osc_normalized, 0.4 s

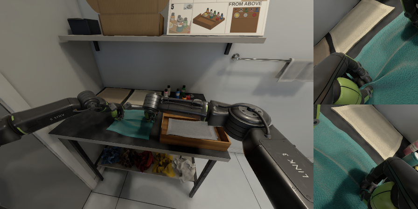R 537 121 17, -1 4 -100, 98 20 0, 0, tips 15 45 121, 19 59 125, 4 59 125, -13 53 122, -28 55 109. L 527 295 16, 1 -5 -100, -98 21 -2, 4, tips 16 -44 121, 21 -61 125, 4 -64 125, -13 -59 122, -27 -60 109. Base. Head 8 35. Camera 109 14 445, 81 11 -58, 14 -99 0

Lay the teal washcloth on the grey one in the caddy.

[-0.005, -0.001, 0.033, 0.000, 0.000, 0.000, 1.00, 0.000, 0.000, 0.000, 0.000, 0.000, 0.000, 0.000, 0.000, 0.000, 0.000, 0.000, 0.000, 0.000, 0.000, 0.000, 0.001, 0.000, 0.033, 0.000, 0.000, 0.000, 1.00, -0.001, -0.006, -0.004, -0.003, 0.016, -0.001, -0.003, 0.008, -0.003, 0.000, 0.008, 0.001, -0.001, 0.008, 0.000, 0.000, 0.000, 0.000, 0.000, 0.000]
